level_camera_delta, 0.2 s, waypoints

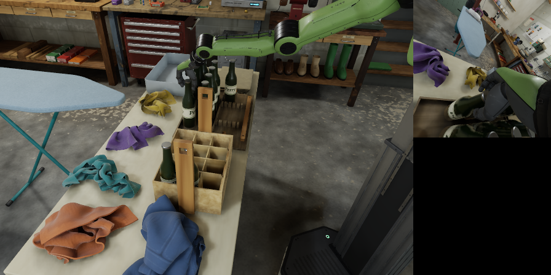R -74 556 1074, 9 99 11, -78 0 63, 42, tips 15 18 124, 23 75 126, 6 75 126, -10 40 66. Base. Camera 773, 0 61 79, 100 -1 0

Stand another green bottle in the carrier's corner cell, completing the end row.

R500500500500500500498t500502500i500497500m500498500r500500499
